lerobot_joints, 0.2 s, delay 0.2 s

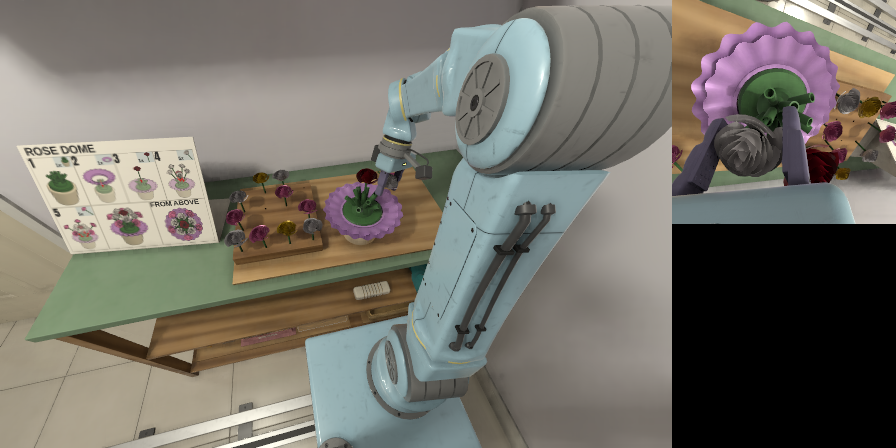R joints 8 8 -4 112 -15 92 -74, 403 -26 987, -23 24 -94, -48 82 33, 52. Torso joints 386. Camera 14 168 1369, 62 -13 -77, -21 -98 0
{"j1.pos": 7.5, "j2.pos": 7.9, "j3.pos": -3.6, "j4.pos": 111.7, "j5.pos": -15.1, "j6.pos": 91.5, "j7.pos": -73.9, "grip.pos": 73, "t1.pos": 386.5}

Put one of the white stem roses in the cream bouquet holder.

{"j1.pos": 7.5, "j2.pos": 7.9, "j3.pos": -3.6, "j4.pos": 112.0, "j5.pos": -15.0, "j6.pos": 91.1, "j7.pos": -73.6, "grip.pos": 94, "t1.pos": 386.2}
